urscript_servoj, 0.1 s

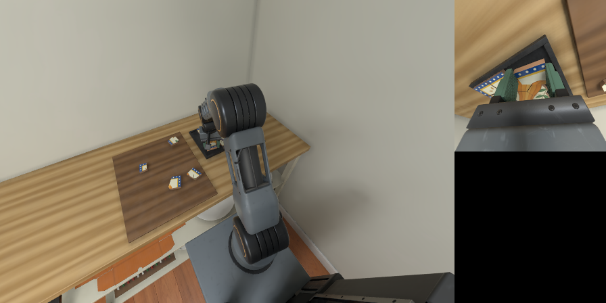R joints 10 29 103 0 49 11, 511 -79 60, 0 1 -100, 36 93 1, 51. Torso joints 462. Base. Camera 6 127 646, 56 -33 -76, -51 -86 0
servoj([0.1754, 0.5024, 1.7917, 0.0077, 0.8491, 0.1844])
rq_move(116)
set_torso([0.462])
set_base([0.000, 0.000, 0.0000])

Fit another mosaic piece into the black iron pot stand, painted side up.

servoj([0.2294, 0.5207, 1.7845, -0.0042, 0.8365, 0.0056])
rq_move(125)
set_base([0.000, 0.000, 0.0003])
